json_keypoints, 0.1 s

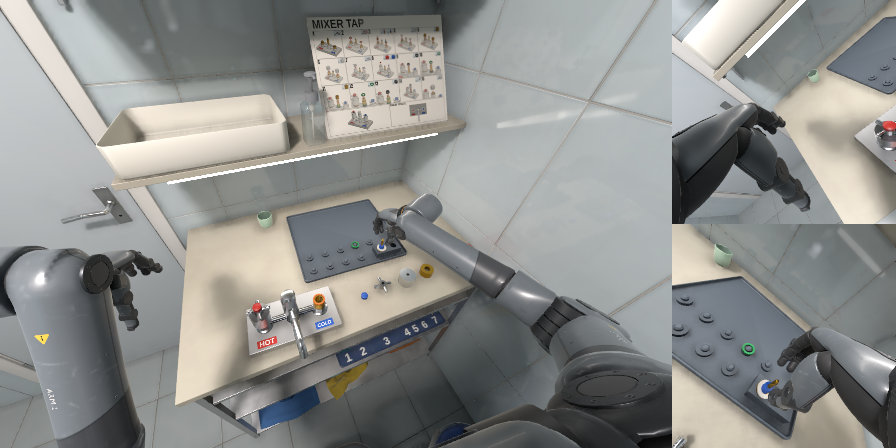R 643 -329 95, 4 3 -100, 99 15 5, 38, tips 17 19 124, 26 73 125, 6 74 125, -13 40 66. L 468 266 272, 0 0 -100, -100 0 0, 96, tips 17 13 122, 29 -106 123, 6 -107 125, -18 -107 121. Base. Camera 130 -22 682, 71 -19 -68, -26 -96 0
{"right": {"points": [638.2, -331.8, 214.7, 614.8, -333.0, 93.5, 672.1, -324.4, 96.3], "thumb": [17.1, 19.1, 124.0], "index": [25.9, 73.1, 125.0], "middle": [5.6, 74.2, 124.7], "ring": [-13.1, 40.0, 66.5]}, "left": {"points": [468.1, 266.7, 392.0, 409.9, 266.4, 272.1, 525.9, 266.4, 271.9], "thumb": [16.9, 12.7, 122.0], "index": [29.1, -106.0, 123.5], "middle": [5.6, -106.9, 124.6], "ring": [-18.0, -107.0, 121.0]}, "base": [0.0, 0.0, 0.000]}

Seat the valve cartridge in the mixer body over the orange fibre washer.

{"right": {"points": [637.2, -331.5, 198.5, 615.9, -332.5, 77.4, 669.4, -324.5, 80.0], "thumb": [17.1, 21.1, 124.0], "index": [25.9, 72.1, 125.0], "middle": [5.6, 72.2, 124.7], "ring": [-13.3, 40.1, 65.7]}}
